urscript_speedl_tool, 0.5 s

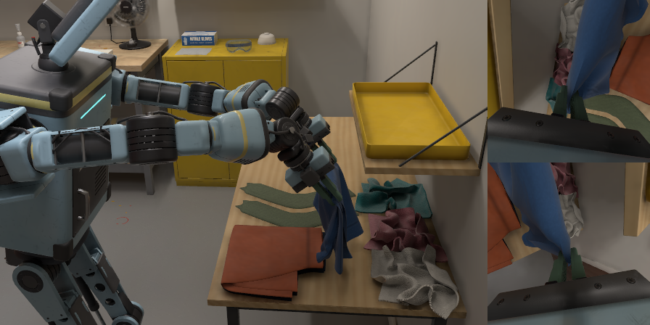R 194 642 1081, 62 78 -7, 77 -63 -9, 10. L 215 642 1286, 62 78 -7, -77 63 9, 8. Base. Camera 1717, -2 45 89, 100 4 0

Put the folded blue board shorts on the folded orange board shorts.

speedl(in_tool([-0.001, -0.048, 0.035, -0.06, 0.00, 0.00]), a=5) # right
rq_move(243) # right
speedl(in_tool([0.001, 0.047, 0.034, 0.06, 0.01, 0.00]), a=5) # left
rq_move(243) # left
set_base([0.000, 0.000, 0.000])
